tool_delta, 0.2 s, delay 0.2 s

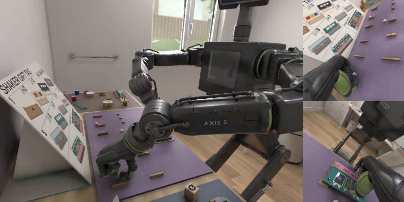R 60 327 641, 1 100 -1, 92 0 40, 15, tips 17 26 107, 17 68 108, 7 43 74, -10 40 66, -21 39 59. L -73 338 378, 0 100 -1, 93 0 -37, 1, tips 17 -34 105, 19 -58 107, 6 -43 72, -10 -40 63, -21 -39 57. Base. Camera 345, 1 31 95, 100 -5 0

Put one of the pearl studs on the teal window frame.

R519472479500500456497t500501500i500498500m500500501r500501500l500500501 L500500488500500500499t501494498i501506497m500500495r500500495l500499496 B500500500
